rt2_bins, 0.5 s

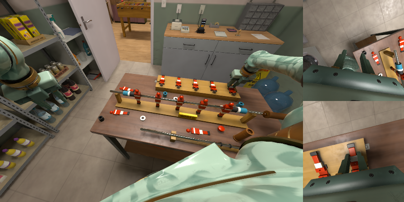R 390 -734 58, 17 -11 -98, -56 -83 0, 22. L 500 218 213, 19 6 -98, 32 -95 0, 42. Base. Head -23 50. Camera 126 -30 521, 59 -25 -77, -39 -92 0

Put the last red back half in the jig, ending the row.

0 129 127 128 128 129 128 175 128 128 128 128 128 128 156 128 128 128 128 128
